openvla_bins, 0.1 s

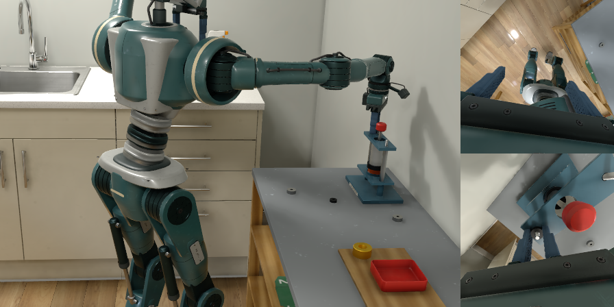R 463 -80 1980, -3 94 35, -41 31 -86, 20. L -132 -381 1986, -3 93 36, 72 27 -64, 110. Base. Camera 1626, 4 -93 -36

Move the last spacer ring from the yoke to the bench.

128 126 127 128 128 128 0 128 128 128 128 128 128 255 128 128 128
